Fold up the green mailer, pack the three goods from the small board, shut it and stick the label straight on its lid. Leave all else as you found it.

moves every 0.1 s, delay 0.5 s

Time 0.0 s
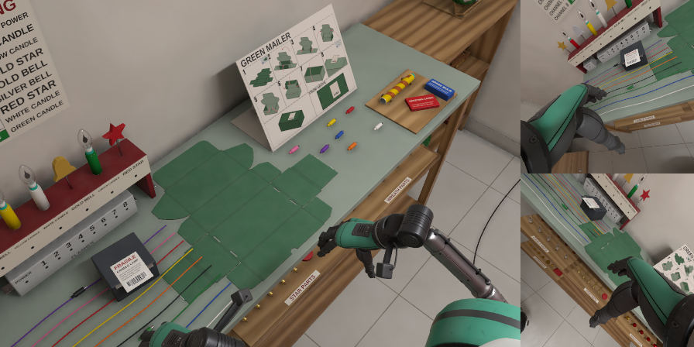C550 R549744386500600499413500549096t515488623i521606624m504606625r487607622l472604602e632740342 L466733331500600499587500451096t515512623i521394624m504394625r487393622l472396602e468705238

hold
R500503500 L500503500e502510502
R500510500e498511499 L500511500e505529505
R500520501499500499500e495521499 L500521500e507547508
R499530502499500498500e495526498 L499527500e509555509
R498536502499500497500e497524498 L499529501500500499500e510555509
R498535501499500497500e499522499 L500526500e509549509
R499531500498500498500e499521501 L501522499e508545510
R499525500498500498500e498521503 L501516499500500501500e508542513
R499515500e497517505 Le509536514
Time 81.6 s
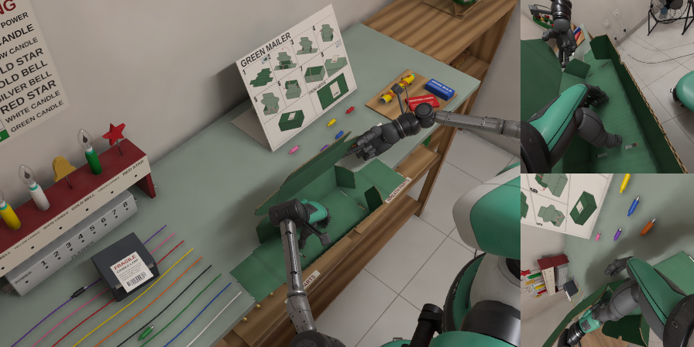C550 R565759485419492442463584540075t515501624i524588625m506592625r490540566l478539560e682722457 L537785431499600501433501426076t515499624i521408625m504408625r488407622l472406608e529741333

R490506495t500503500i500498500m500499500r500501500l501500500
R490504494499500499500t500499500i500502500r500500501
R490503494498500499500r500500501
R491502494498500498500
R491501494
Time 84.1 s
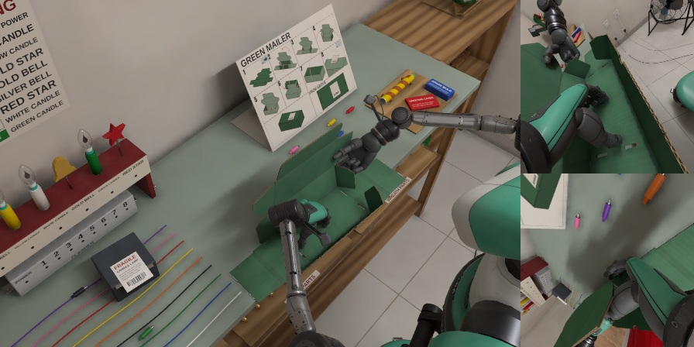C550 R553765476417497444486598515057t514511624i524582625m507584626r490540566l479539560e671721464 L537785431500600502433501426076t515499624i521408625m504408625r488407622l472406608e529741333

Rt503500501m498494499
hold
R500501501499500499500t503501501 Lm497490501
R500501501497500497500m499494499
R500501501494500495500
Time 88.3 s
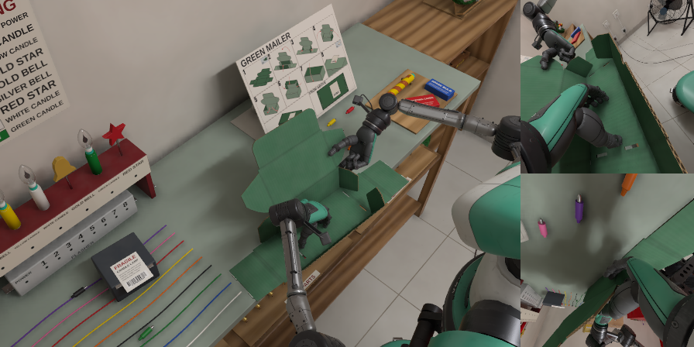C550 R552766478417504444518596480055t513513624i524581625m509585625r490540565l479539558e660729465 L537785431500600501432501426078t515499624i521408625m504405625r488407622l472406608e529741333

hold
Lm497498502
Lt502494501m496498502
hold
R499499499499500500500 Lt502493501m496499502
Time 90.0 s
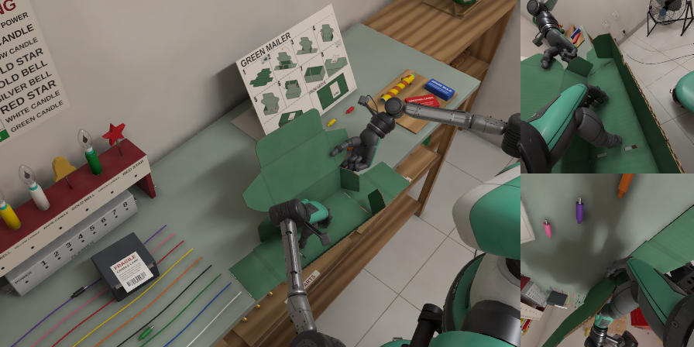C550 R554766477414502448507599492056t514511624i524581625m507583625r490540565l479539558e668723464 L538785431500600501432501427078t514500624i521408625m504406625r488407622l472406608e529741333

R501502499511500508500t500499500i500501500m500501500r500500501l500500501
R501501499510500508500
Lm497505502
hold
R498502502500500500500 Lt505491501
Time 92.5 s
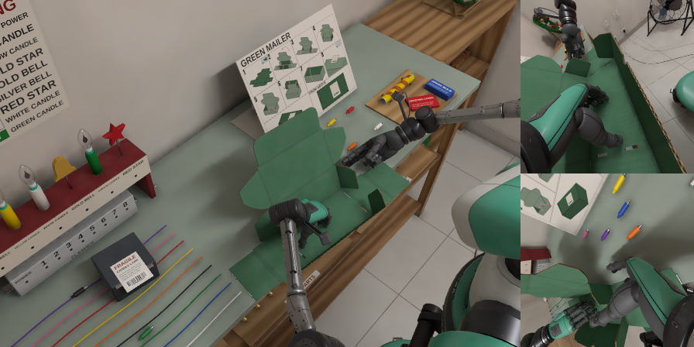C550 R571770482427510433464578551096t515488623i524604625m506606626r490540566l479539559e678703463 L537785431500600502432501427077t516500625i521408625m503407625r488407622l472406608e529741333

R504506498517491505500e506505496 Lt502488501e502503499
R506508498517491505500e506506494
R505505498518491506500e507505494
R506507497517491505500e506506494
R505506498517491505500e507506494
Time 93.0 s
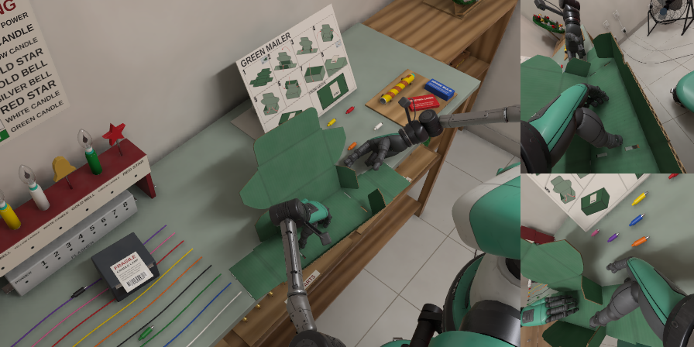C550 R575774480437527427447554566096t515488623i524604625m506606626r490540566l479539559e681706461 L537785431500600502432501426077t516499624i521408625m504407625r488407622l472406608e529741333

R505507498517491505500 Lt501488501m500509502
R505507497518492505500
R505507497517492505500
R505506497517491505500
R506506497517491504500
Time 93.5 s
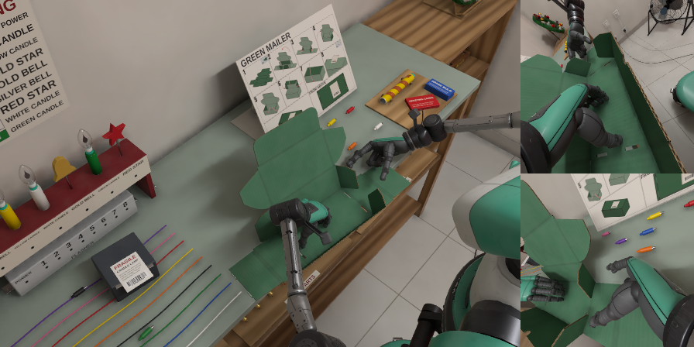C550 R578777479445542428433529569096t515488623i524604625m506606626r490540566l479539559e683708459 L537785431500600501433501426077t516499624i521408625m504407625r488407622l472406608e529741333

R504505499512494503500
R501503500 Lt500490501
Lm500509501
R498501501500500500500
hold
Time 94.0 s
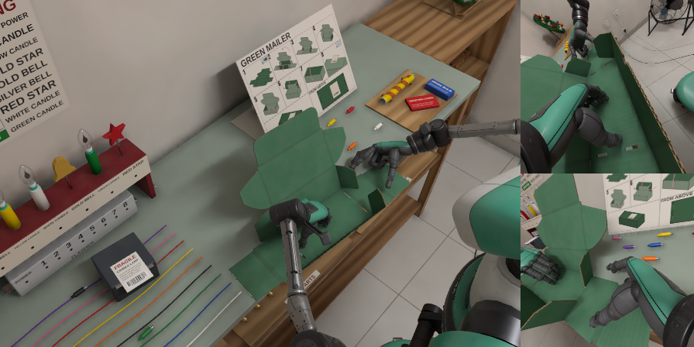C550 R582780477451560437420499561096t515488623i524604625m506606626r490540566l479539559e687712456 L537785431500600502433501426076t516498625i521408625m504407626r488407622l472406608e529741333

Lt500491500
Lm500509500
Rt500499500i500504499
Rt500492497i499511495m499505497r500501505l500500502 Lt499491500
Rt498485492i498516491m499514492r498512532l501498516
R499501501t500481488i498521485m498517489r495547548l496522542
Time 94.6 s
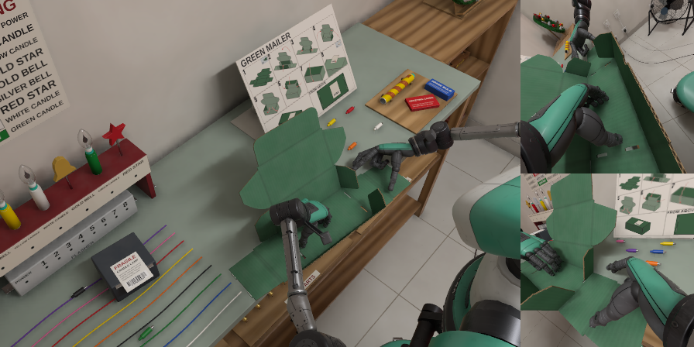C550 R583781477452564440418492557096t515488623i524604625m506606626r490540566l479539559e688712455 L537785431500600502433501426076t516498625i521408625m504408625r488407622l472406608e529741333

Rt502483487i498514489m498516488r495577537l492565538
Rt503489490i499510490r498572512l490585508
Rt500495494m499508493r498554489l494563487 Lm500509501
Rt498499498r502522490l498527482 Lt499491501
Rt499500499r502510494l499509490
R503492508500499499500
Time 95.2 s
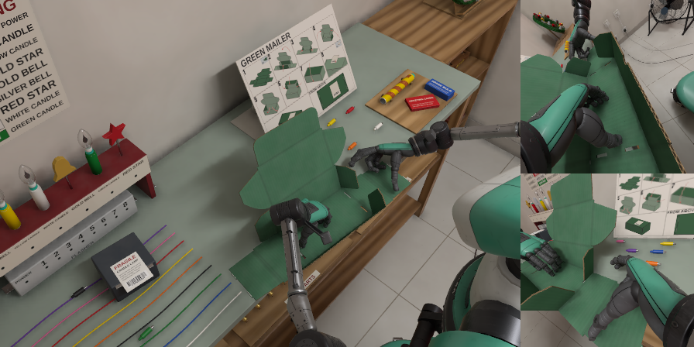C550 R583781477452564440418492557096t514471614i522623614m505621617r487563608l478545590e688712455 L538785431500600501433501426076t515499624i521408625m504408625r488407622l472406608e529741333

R509478519500498498500
R509471526500496495500 Lm500509502
R502473525501492491500
R495479521501489488500
R491485518501489487500
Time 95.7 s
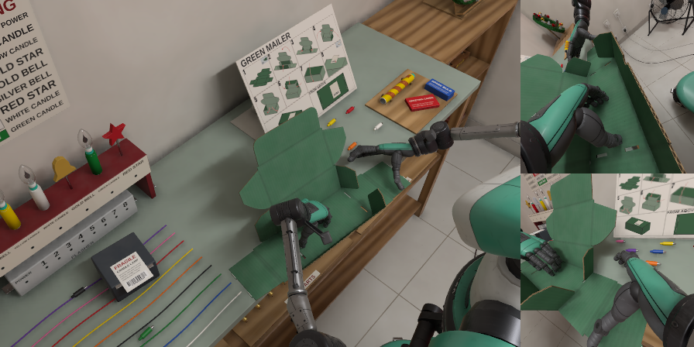C550 R583781477452564440418493557096t515464606i521629607m504631608r487631605l470624585e688712455 L538785431500600501433501426076t515499624i521408625m504407625r488407622l472406608e529741333

R490488516501489487500
R490488515502488487500 Lt499492501
R492491511501491490500
R495496506
Lm500508501
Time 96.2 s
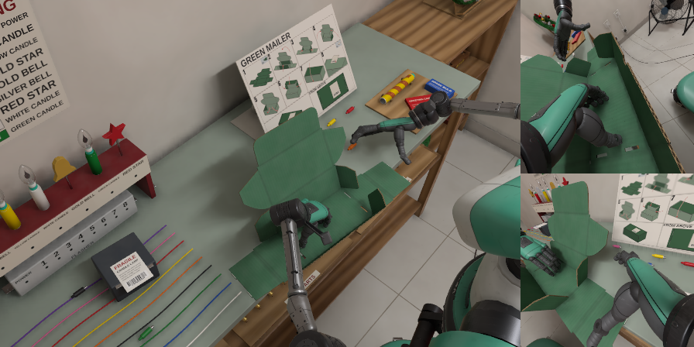C550 R586769488468570436412503547096t515464606i521629607m504631608r487631604l469626583e685708458 L538785431500600502433501426076t515498624i521408625m504408625r488407622l472406608e529741333

Lt498492500
hold
Lt498493500
hold
Lm500508500
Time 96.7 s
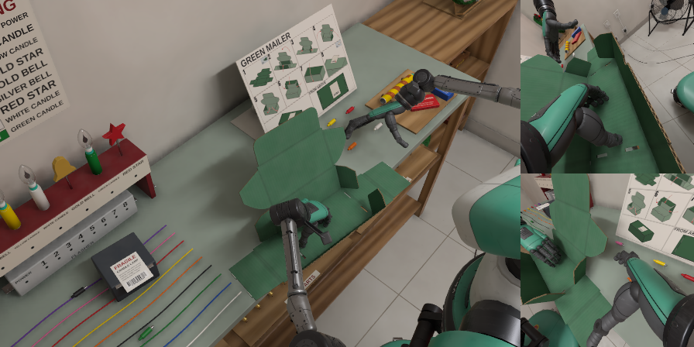C550 R584765493488575435408516535096t515464606i521629607m504631608r487631604l469626583e674706465 L538785431500600502433501426076t515499625i521408625m504408626r488407622l472406608e529741333

R498502501500499500500
hold
Lm501507501
hold
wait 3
R498500501
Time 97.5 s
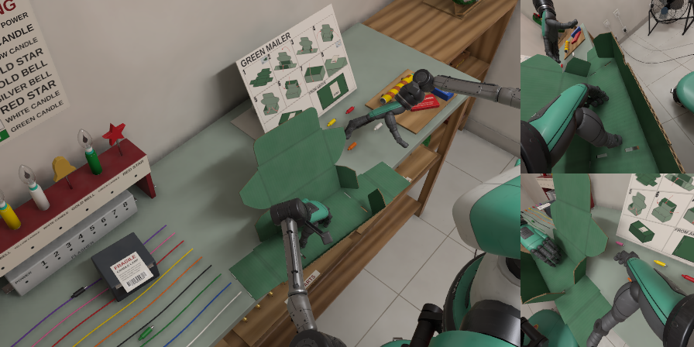C550 R584765493488575435407516534096t515464606i521629607m504631608r487631604l469626583e674706465 L538785431500600501433501426076t515499624i521408625m504408625r488407622l472406608e529741333

R497500501
R497500501501500499500
R496500501501499499500
R496499500
R495499500500498500500
R495499500501498499500
R494499500501498499500 Lm500507502
R494499499
R494499499501498500500
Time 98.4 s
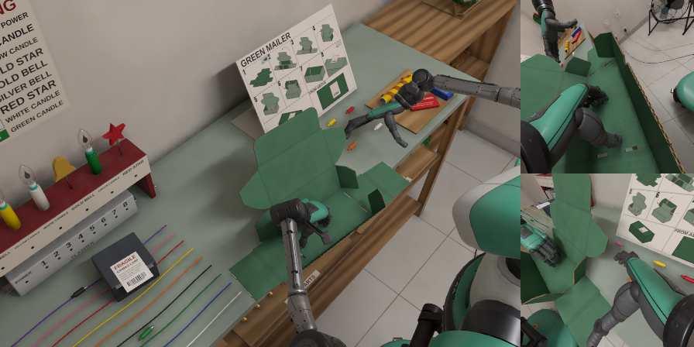C550 R583764493489576435407516534096t515464606i521629607m504631608r487631604l469626583e673706465 L538785431500600501433501426076t515499624i521408625m504408625r488407622l472406608e529741333

R493499499
R493500498500498500500e495501501
R493501498500498499500e495501501
R494502498500498499500e495502501
R494501498499498500500e496501501
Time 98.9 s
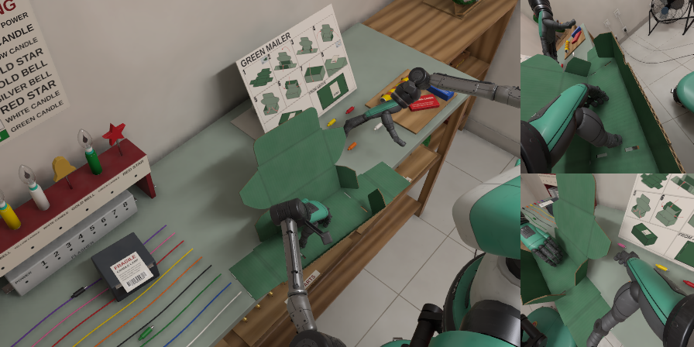C550 R581764492491576436407516532096t515464606i521629607m504631608r487631604l469626583e672706466 L538785431500600501433501426076t515499624i521408625m504408625r488407622l472406608e529741333

R495502499e497502500
R496502499e498502500
R497502500e499502499 Lt497493500
R498502500499500501500e500502499
R499503501e500502499
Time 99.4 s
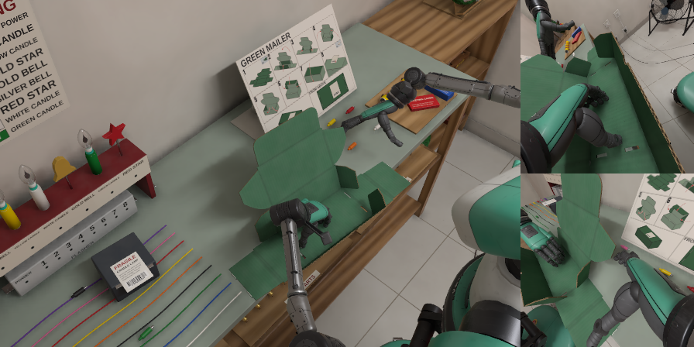C550 R578763490494577436406516528096t515464606i521629607m504631608r487631604l469626583e670706467 L538785431500600502433501426076t515499624i521408625m504408625r488407622l472406608e529742333

R501503502e501501499 Lm501507501
R502503503499501500500e502500498
R503502504499502500500e503500498
R504503504499502500500e503500498 Lt497493501
R505502505499502500500e504500498
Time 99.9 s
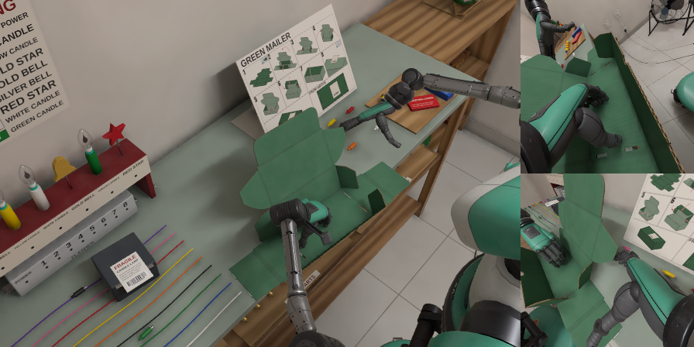C550 R577763489494576435405516527096t515464606i521629607m504631608r487631604l469626583e669707467 L538785431500600502433501426076t515499624i521408625m504408625r488407622l472406608e529742333

R505502505500502500500e504499498 Lm501506501
R505502505500502500500e504498499
R505502505500502500500e508532493
R505502505e507535493 Lm500506501
R509504506499503499500e510534492
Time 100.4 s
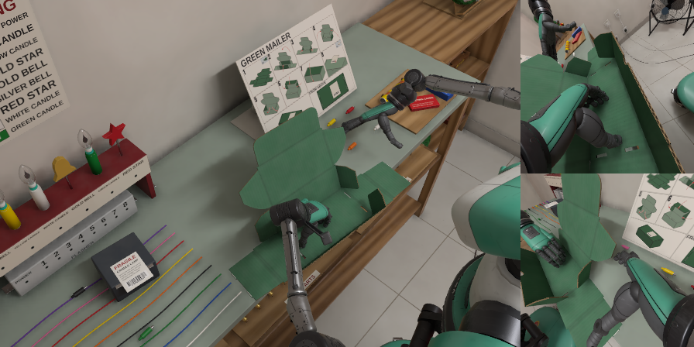C550 R579764490492575434406515529096t515464606i521629607m504631608r487631604l469625583e671707466 L538785431500600502433501426076t515499624i521408625m504408625r488407622l472406608e529742333

R516504512
R522505516
R524502518499508500500 Lt497494500
R522502516500507499500
hold
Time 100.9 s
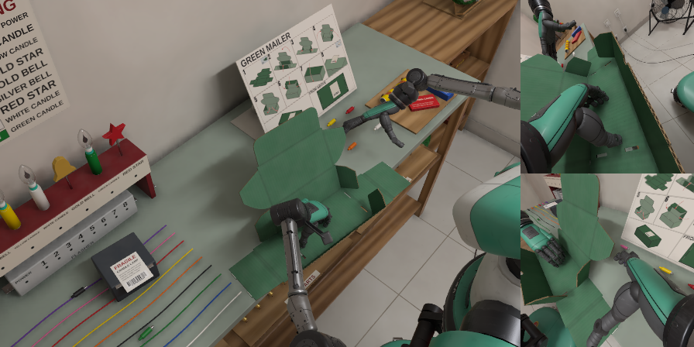C550 R579764490492575435405515529096t515464606i521629607m504631608r487631604l469625583e671707466 L538785431500600501433501425076t515499625i521408625m504408625r488407622l472406608e529741333

hold
hold
hold
hold
hold
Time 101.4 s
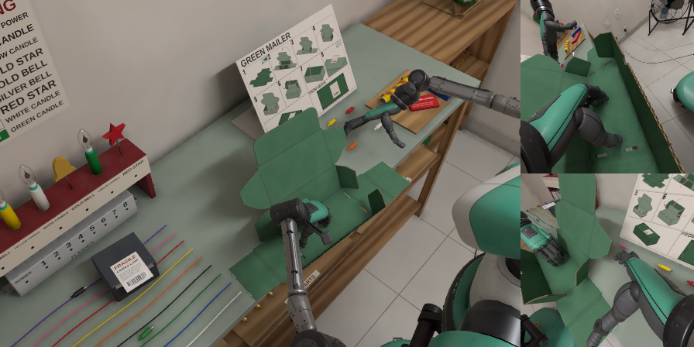C550 R584765493488575435407515534096t515464606i521629607m504631608r487631604l469626583e675715463 L538785431500600501433501426076t515499624i521408625m504408625r488407622l472406608e529741333

hold
Re500519496
R499501501e498536492 Lm501506502
Re494543490
Re490540490
R499502501e486541489
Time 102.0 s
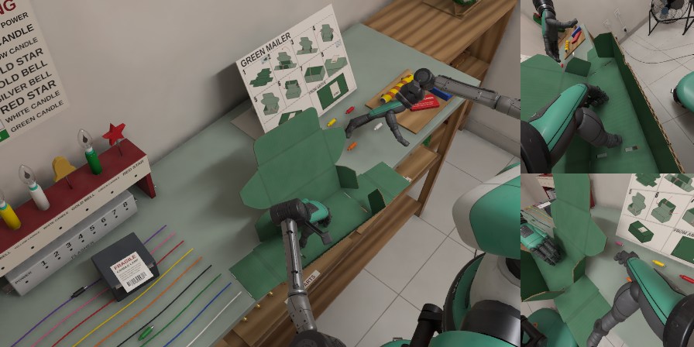C550 R585765494488575435407516534096t515464606i521629607m504631608r487631604l469626583e675715463 L538785431500600501433501426076t515499624i521408625m504408625r488407622l472406608e529741333

Re481540488
R499502501e477537488
Re473534488
R499502501e470532488
Re467528488
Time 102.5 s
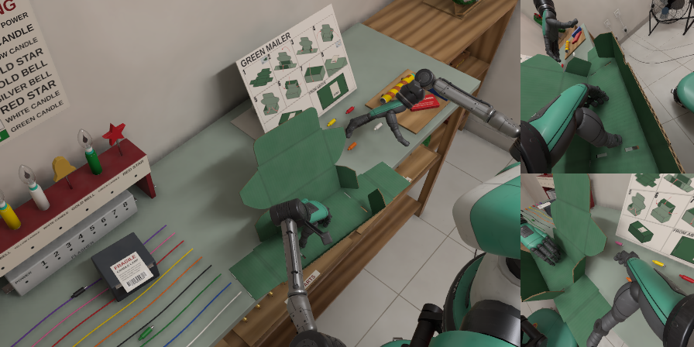C550 R585765494488575435407515534096t515464606i521629607m504631608r487631604l469625583e673730460 L538785431500600502433501426076t515499624i521408625m504408625r488407622l472406608e529741333

Re470521489 Lm500506501
R499501501500500500500
hold
hold
hold
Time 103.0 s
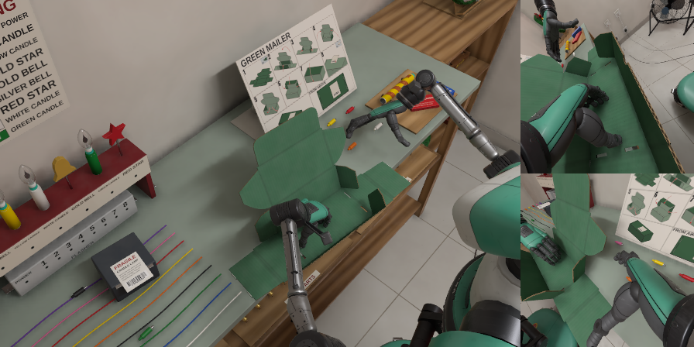C550 R585765494488575435407515535096t515464606i521629607m504631608r487631604l469626583e661749454 L538785431500600502433501425076t515499624i521408625m504408625r488407622l472406608e529741333

R498513489498505505500
R498526477497510512500
R500533470497513515500
R499532470498512515500
R490530469498510512500e500528446
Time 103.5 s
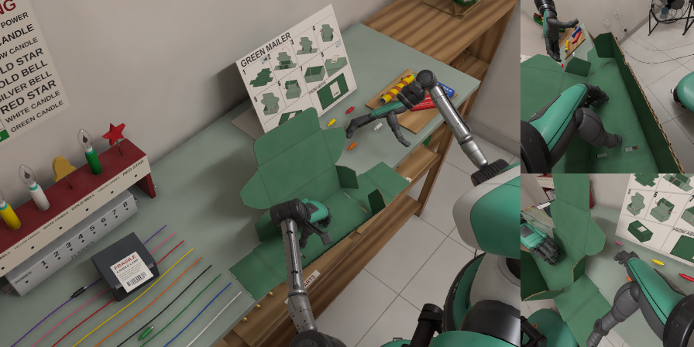C550 R585765494488575435407515535096t515464606i521629607m504631608r487631604l469625583e653754451 L538785431500600501433501426076t515499624i521408625m504408625r488407622l472406608e529741333

R480528468498507508500
R473519472498504504500 Lt498493501
R472512476
R472505479
R476503480500500501500
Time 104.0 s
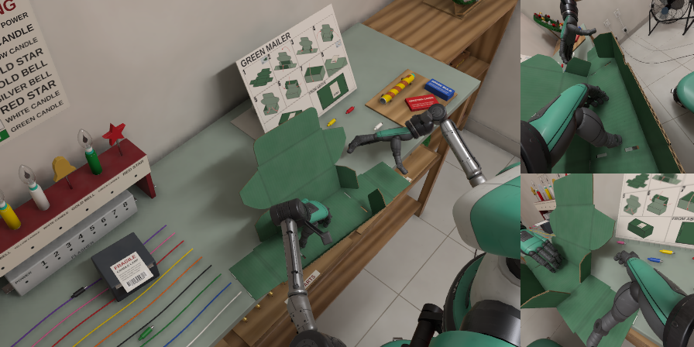C550 R584777481462567437413498550096t515464606i521629607m504631608r487631604l469626583e658767432 L538785431500600501433501426076t515499624i521408625m504408625r488407622l472406608e529741333

R487501480498501505500e503503482
R499502481497503510500e514502476
R505502482496506512500e520500471 Lt498494500
R505501483496508512500e520499469
R500500487496511509500e518497471
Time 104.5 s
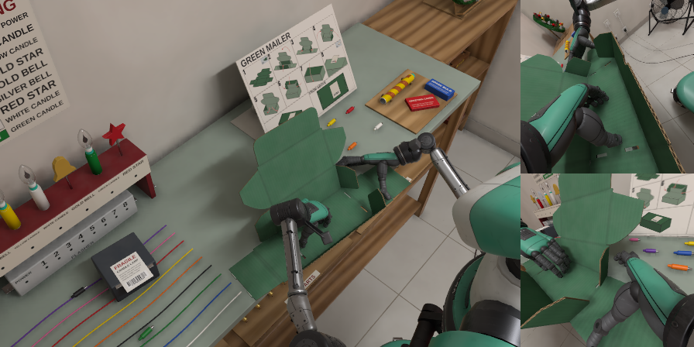C550 R570783467454564438416493555096t515464606i521629607m504631608r487631604l469626583e654775415 L538785431500600501433501426076t515498625i521408625m504408625r488407622l472406608e529741333

R495501490497513507500i501499502e516496474
R493500492498514505500e514495475
R493500493498513505500e512495477
R495500496499509503500e507497485
hold
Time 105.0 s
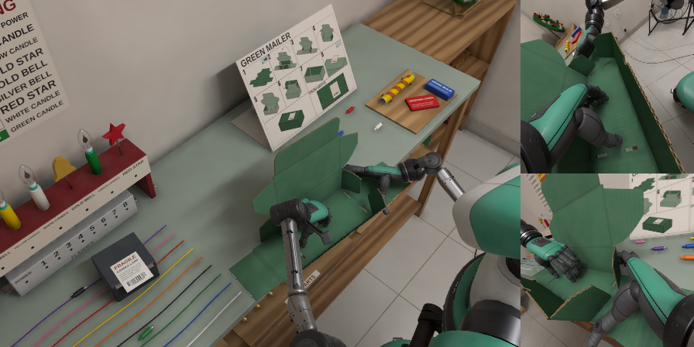C550 R570783458439552440424483563096t515464606i520630606m504631608r487631604l469626583e660775404 L538785431500600501433501426076t515499624i521408625m504408625r488407622l472406608e529741333

Ri501498501 Lt499494501m501505502
hold
hold
R497500500499500500500t503501501i501498501m500499500r500499501l500499501 Lt499494500
R497497501497500498500t502500501i500499501m500495505r500495505l502496505e505499506
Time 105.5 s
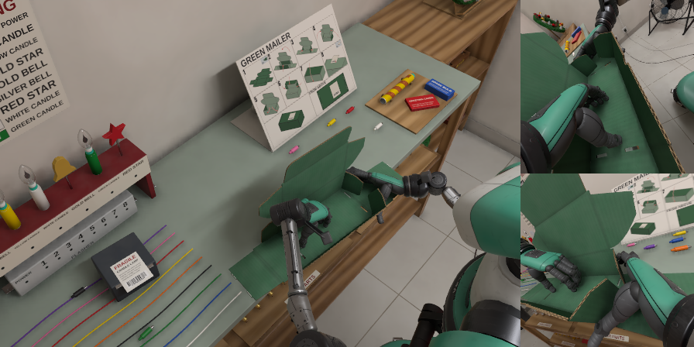C550 R568782456424545452439480577096t513463605i521630607m504631608r487631604l469626583e667773393 L538785431500600501433501426076t515499624i521408625m504408625r488407622l472406608e529741333

R497494502495500496500e510497513
R497491502494499495500m500495504r500495504e512495518
R498490503494499495500t503500500m500494504r500494504l501496505e511495519
R498491504494499495500t502505503i500497502m500498500r500496503e507497517 Lm500505501
R497492504493500496500e503499513
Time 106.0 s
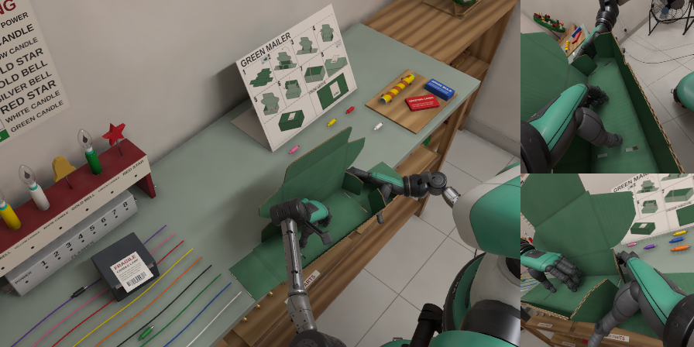C550 R568782456425544452439480577096t513463606i521630607m504630608r487631605l469625584e667773393 L538785431500600502433501426076t515499625i521408625m504408625r488407622l472406608e529741333

R497492504493500498500t501506504i500497502r500499501
R497492504494500498500t503505504i500498502
R497495504496500498500i500497502m500499501
R497497503498500499500t503504503m500498501l500499501
R498499502499500500500t503502502r500499501 Lt499494501m500504502
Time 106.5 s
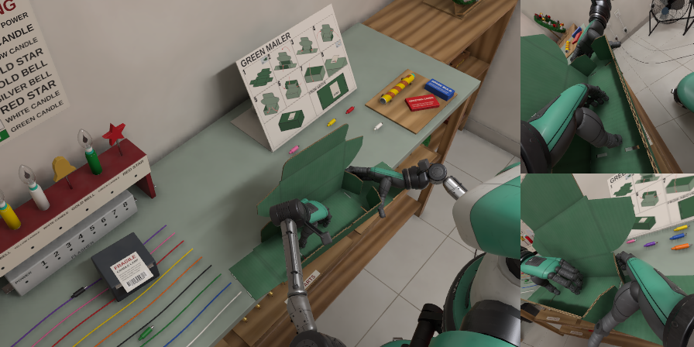C550 R568778456429545446437493577096t513465607i521628608m504624614r488622612l471619591e672771401 L537785431500600502433501426076t515499624i521408625m504408625r488407622l472406608e529741333

R498499502499500500500i501499501m500499501r500498501l500498502
R498499502
R498499502499500500500i501499501m500499501r500499501 Lt499494501m499504501
R498500502499500500500t502502501r500499501
hold
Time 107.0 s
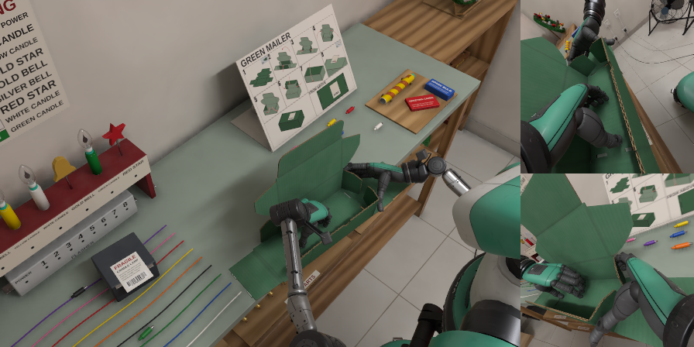C550 R568775457430542442436500577096t512469610i520625610m504623614r488622612l471618591e672771405 L537785431500600502433501426076t515499624i521408625m504408625r488407622l472406608e529741333

Ri500499501m500499501 Lt499494500
hold
hold
Rt501502502l500499501 L498509498
Ri500499501 L499504499m500505502
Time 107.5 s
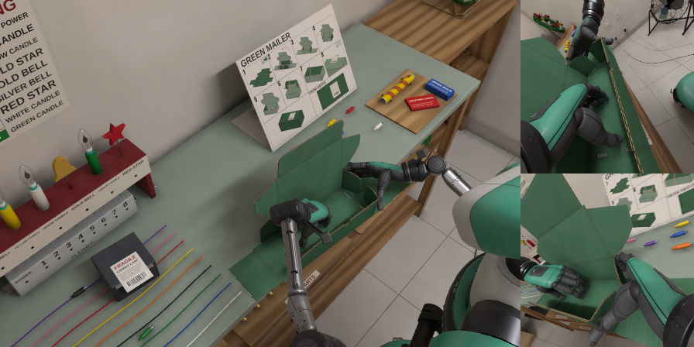C550 R568774458430541441436500577096t513470611i521624611m504622615r488620614l471616593e672771405 L538785431500600501433501426076t515498625i521408625m504408625r488407622l472406608e529741333

R497501503499499499500 L499503500498499500500
R497500505500497499500i500498501m500499501r500499501 L500503501498497500500t501498500
R497500506500497500500t502503502i500497501r500498501l500499501 L500504501498496501500t501504500
R498500506500497500500m500499501 L501504500498496501500t501505500m500501500
R497500506500497500500 L500504500499496501500t500505500
R497500506500496500500 L500504501499496500500m500498500
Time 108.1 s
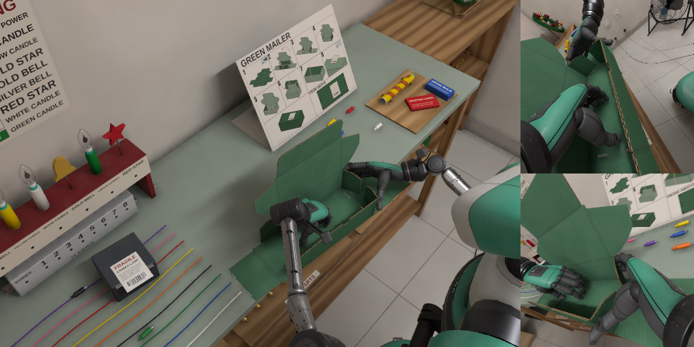C550 R567774458430541441436501577096t513471612i521624612m504621615r488619614l471616594e672771406 L538784431500600501433500426071t514494625i521408625m503408626r488407622l472406608e529741333

R497501506500496500500 L501504501499496500500
R497501506500497500500t500502501i500499501m500499500 L501503501498496500500m500496501
R498501506500497500500t500503502i500498502m500498501r500498502l500498501 L501503500498496500500
R498500505500497500500t500504502l500498502 L501503500m501495501
R498500504t500504502i500497502m500497502r500498502 L501504500499498501500m501495500
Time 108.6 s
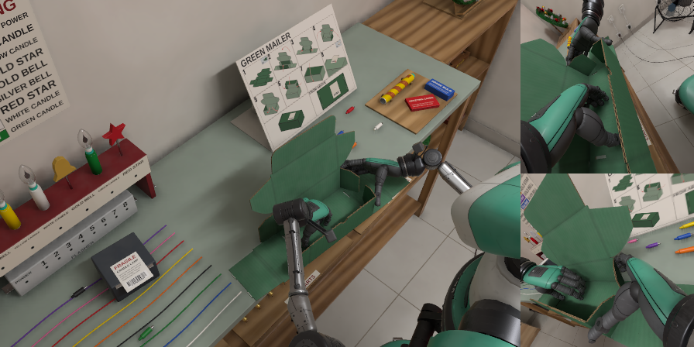C550 R566774461434541437431501572096t515472613i521621613m504620616r488618615l471615595e670771412 L538785432500600501438500421073t515498625i521408625m504412625r488407622l472406608e529742333

Ri500497502r500498501l500498501 Lm501495500
Rt500504502 Lm500494500
Rt501502501l500499501
R499501500t501500500i500500501 Lm500494501
hold
